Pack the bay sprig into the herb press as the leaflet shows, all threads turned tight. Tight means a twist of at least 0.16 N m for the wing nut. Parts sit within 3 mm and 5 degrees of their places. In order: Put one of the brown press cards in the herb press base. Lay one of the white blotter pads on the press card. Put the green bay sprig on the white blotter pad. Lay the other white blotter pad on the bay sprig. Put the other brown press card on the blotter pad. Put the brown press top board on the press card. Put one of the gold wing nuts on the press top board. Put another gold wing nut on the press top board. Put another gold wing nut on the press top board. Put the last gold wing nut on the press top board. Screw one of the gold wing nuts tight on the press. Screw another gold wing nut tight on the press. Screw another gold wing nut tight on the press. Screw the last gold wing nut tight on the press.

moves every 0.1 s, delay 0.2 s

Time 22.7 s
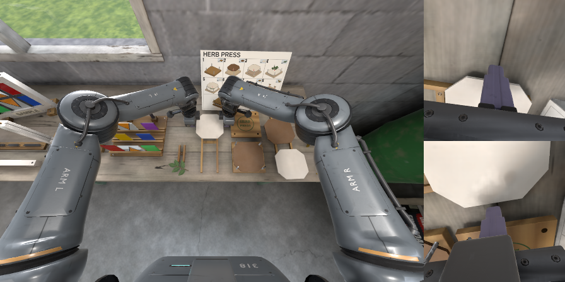C569 R517675338500600500500500600000e559571288 L471675339500600500500500600000e430568288 E500569

L505500500
hold
hold
R496490500 L504490500
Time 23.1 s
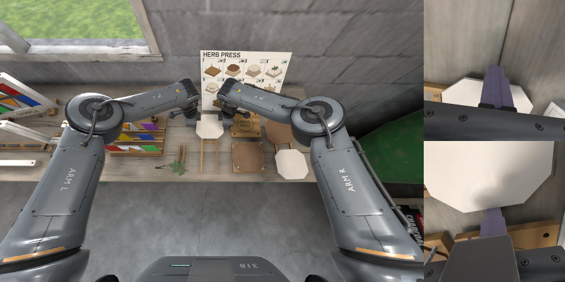C569 R517677339501600500501500600000e557573287 L472677339500600500500500600000e432570288 E500569

R496479500 L504479499
R497467499 L505467499
R501463495 L509463496500501499500
R512469486 L520469486e499476499
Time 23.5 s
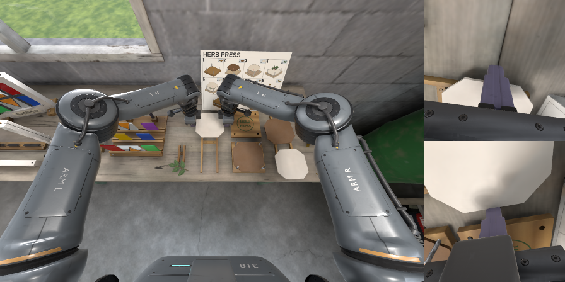C569 R517672339501600500501500600000e558570288 L472672339499600500500500600000e431567288 E500569

R523480476 L531479476e505482499
R531489468e549485491 L539490468e509493500
R534496465e549488488 L541496465500500499500
R534498466 L542498465
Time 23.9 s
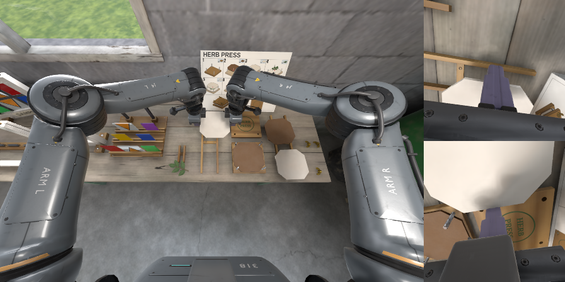C569 R525659331501600500501500600000e571560287 L480659332499600500500500600000e430557288 E500569

R535500465 L542500464
R535499464 L543500464
R535499464 L543499464
R535499465 L543499464
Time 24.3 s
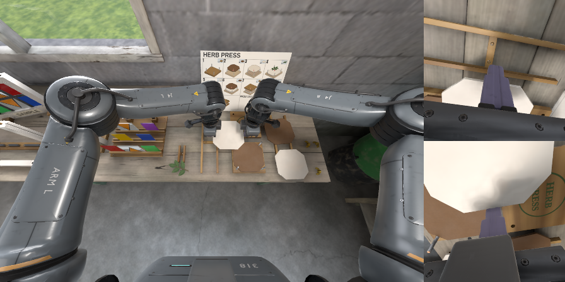C569 R541660316501600500501500600000e592558280 L497659316499600500500500600000e436559288 E500569

R535499466e541497471 L542499465
R532500469e535497472 L539499467
R526500473 L534500472
R515502482 L523503483
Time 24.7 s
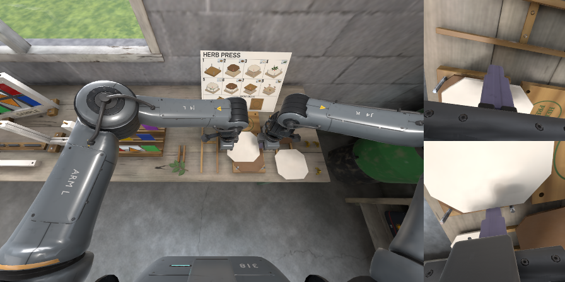C569 R558659301501600500501500600000e611557269 L513659301499600500500500600000e447561287 E500569

R505505492 L512505492
R499505498 L506504497
R498503499 L505502498
hold
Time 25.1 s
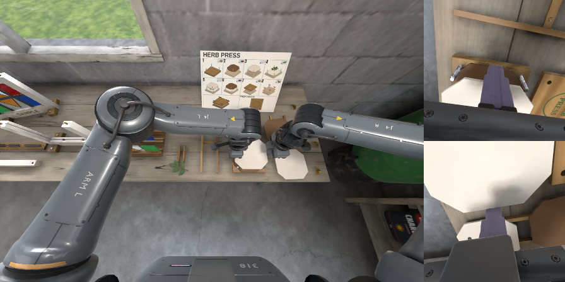C569 R565661295501600500501500600000e619558261 L520661295498600500500500600000e454563286 E500569

hold
hold
R496500500 L504501500
R496502500 L504502499
R496505501 L504505499
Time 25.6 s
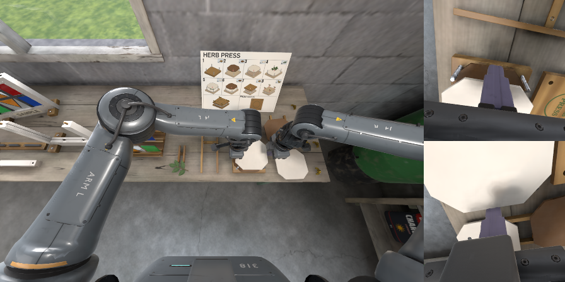C569 R565662294501600500501500600000e620558261 L521662295499600500500500600000e455564286 E500569

R496509501 L503509499
R496516500 L504516499
R496522499 L504521499
R496521500 L504520499
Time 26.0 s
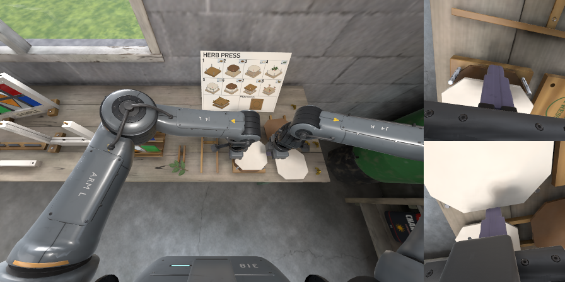C569 R565664295501600500501500600000e619560262 L520664295498600500500500600000e455565286 E500569

R496515500 L504515500e504508499
R496508501e498502502 L504508500e501502499
hold
hold
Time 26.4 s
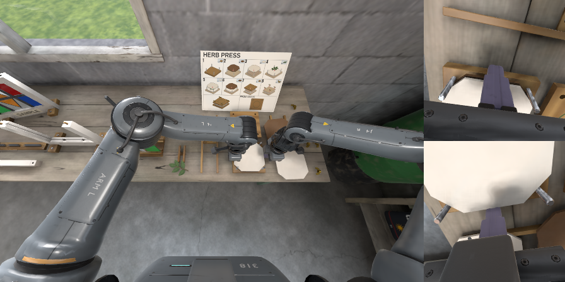C569 R565673294501600500501500600000e618564263 L520673295498600500500500600000e457570285 E500569

R496500500
R497500500
R500499500 L501499499
R503497500 L498497499
R503485500 L495485500
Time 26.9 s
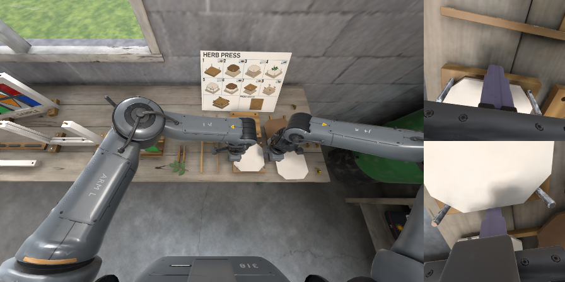C569 R565673294501600500501500600000e617564264 L520673295499600500500500600000e457570285 E500569

R502472500 L493472501
R500464500 L484464501500501500500
R498463498 L472463500500503500500
R496467497e503482494 L460466500499504500500e457473504
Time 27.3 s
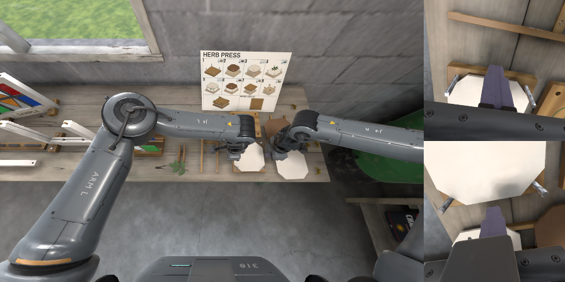C569 R566669294500600500500500600000e620561261 L519669294500600500501500600000e453566286 E500569

R495472497e501484497 L453472499499505500540e456470499
R495479497e499489498 L449479499500505500540e452475497
R494485497 L447485499500505500540e450481493
R494491496 L445490499499506501540
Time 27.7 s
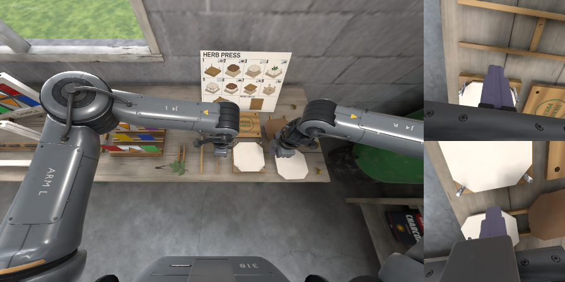C569 R565652293500600500500500600000e622554258 L503652295500600500506500600000e436554288 E500569

R494495496 L445494499499506501540
R494497497 L445498499500506500540
R494499497 L444499499500506500540
R494500496 L444500499500506501529e453496478
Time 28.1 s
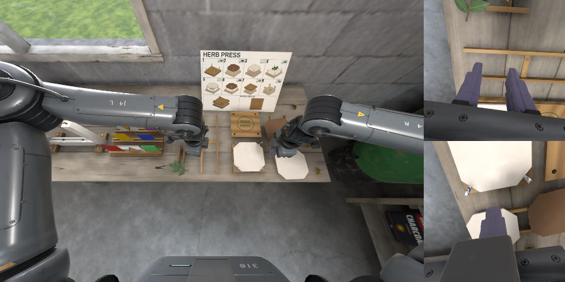C569 R562647292500600500500500600000e621551258 L482647294500600500514500599036e413548284 E500569

R495500496 L445501499500506501500e455496475
R495501497 L445501500500506500500e456499471
R494502497 L444502500500505500500e457501468
R494502496 L444502499500505500500
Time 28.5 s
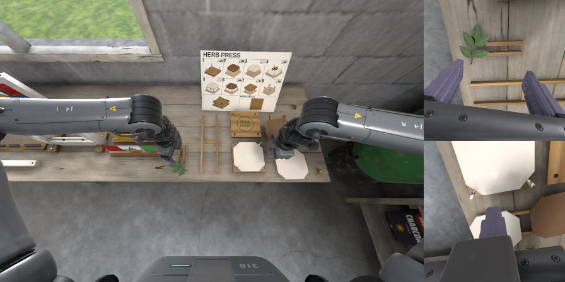C569 R560647290500600500500500600000e620551259 L454647294500600500524500597087e391547274 E500569

R494503496 L445503499500506500500
R494505497 L445505499500506501500
R494505497 L446505500500506501500
R496505497 L454505500500505500500e480504471
